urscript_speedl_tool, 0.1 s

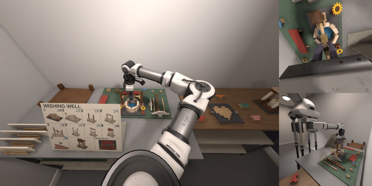R -62 487 475, -1 100 0, 0 0 -100, 21. Base. Camera 642, 0 70 72, 100 0 0

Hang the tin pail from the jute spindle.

speedl(in_tool([0.000, 0.000, 0.000, 0.00, 0.00, 0.00]), a=5)
rq_move(179)
set_base([0.000, 0.000, 0.00])
